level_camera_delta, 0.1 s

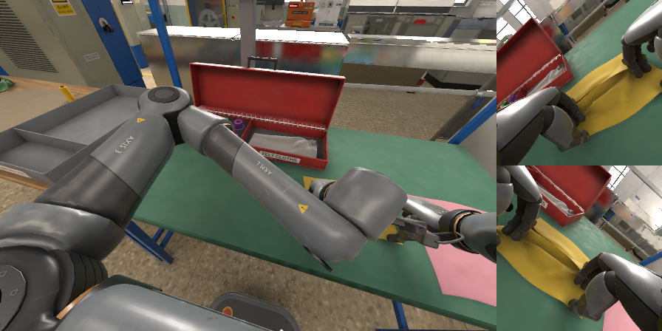R 346 398 174, -1 100 0, 22 0 98, 28, tips 17 25 124, 26 69 124, 6 69 124, -13 40 66. L 186 389 208, -2 100 -6, -20 -6 -98, 16, tips 17 -31 124, 25 -63 124, 6 -62 124, -13 -40 67. Base. Head 14 46. Camera 417, 0 72 70, 100 0 0

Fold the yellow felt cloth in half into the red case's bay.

R500500500500500500499t500499500i500501500m500500500r500500500 L498502495496500500501t500500500i500500500m500500500r500500500 B500500500
